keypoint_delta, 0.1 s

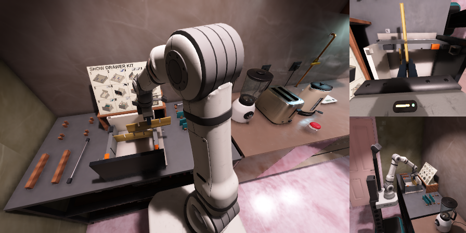R -138 510 459, -3 100 -1, 28 0 -96, 5. Base. Camera 739, 0 71 70, 100 0 0

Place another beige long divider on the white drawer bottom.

R449506460504500496499500505 B500500500
